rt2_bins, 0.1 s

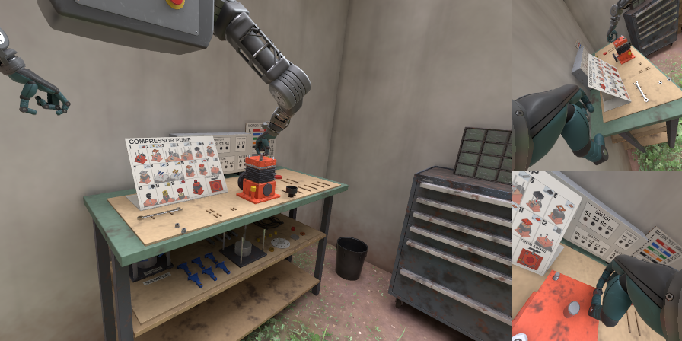R 197 -634 197, -1 1 -100, 98 -17 -1, 4, tips 17 33 106, 18 60 108, 6 43 66, -10 41 58. L 341 160 361, -1 0 -100, -26 97 0, 30, tips 15 -16 107, 16 -78 108, 6 -44 74, -10 -40 66. Base. Camera -677 209 425, 71 -66 -24, -67 -74 6

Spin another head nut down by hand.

0 127 128 128 128 127 96 255 128 128 128 128 128 128 128 128 128 128 128 128 128 128 128 128 128 128 175 128 128 128 128 128 128 128 128 128 128 128 128 128 128 128
